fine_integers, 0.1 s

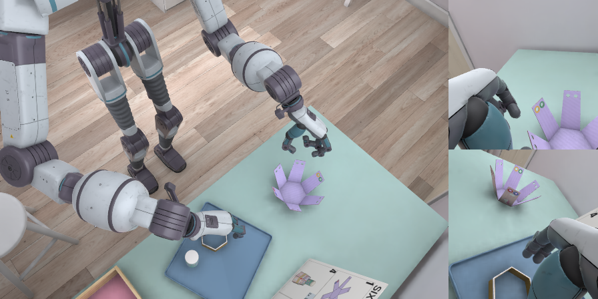R 658 -180 864, 0 -1 -100, 60 80 -1, 106, tips 21 -5 153, 30 121 154, 6 123 155. L 670 190 914, 22 -29 -93, -79 -61 0, 30, tips 24 -23 135, 24 -93 136, 9 -54 92. Base. Camera 853 -400 1932, -31 35 -88, 68 73 6
65848,-17974,86380,-9851,-29800,107,10599,2147,-453,15346,3002,12050,15433,562,12322,15457,66968,19009,91434,26327,-12888,4985,3035,2381,-2294,13523,2418,-9295,13621,862,-5444,9240,0,0,0

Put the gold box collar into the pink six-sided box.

65873,-17983,84122,-9874,-29829,81,10360,2133,-455,15331,3005,11959,15431,558,12166,15459,66947,18997,91431,26327,-12890,4987,3076,2375,-2304,13523,2382,-9309,13622,863,-5446,9253,-3,-3,0
